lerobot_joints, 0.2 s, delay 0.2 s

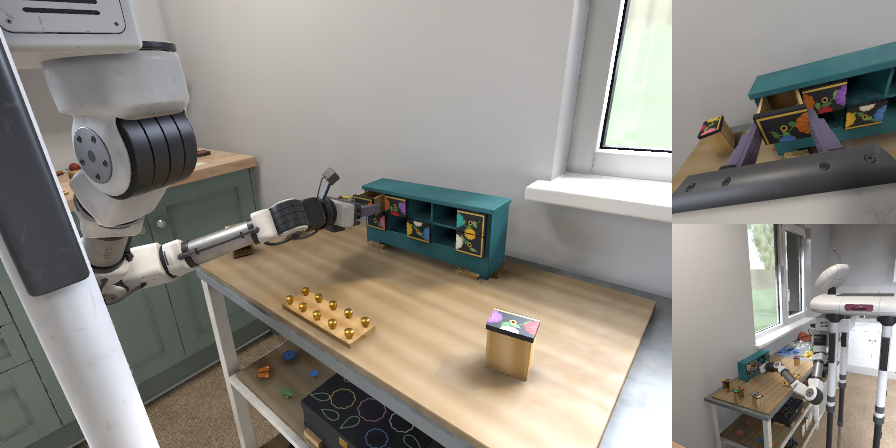R joints -107 50 117 135 13 -39 -56, 725 90 135, 98 0 -18, 0 -100 0, 59. Torso joints 650. Base. Camera 99 -490 427, 63 69 -36, 71 -70 -8
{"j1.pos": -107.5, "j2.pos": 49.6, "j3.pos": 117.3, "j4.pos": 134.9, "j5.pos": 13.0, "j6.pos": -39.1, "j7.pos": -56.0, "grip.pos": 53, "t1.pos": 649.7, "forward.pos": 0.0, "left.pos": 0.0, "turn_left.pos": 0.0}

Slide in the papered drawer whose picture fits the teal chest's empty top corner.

{"j1.pos": -103.5, "j2.pos": 47.9, "j3.pos": 113.9, "j4.pos": 131.9, "j5.pos": 12.2, "j6.pos": -39.4, "j7.pos": -55.6, "grip.pos": 67, "t1.pos": 649.7, "forward.pos": -0.1, "left.pos": 0.0, "turn_left.pos": 0.0}
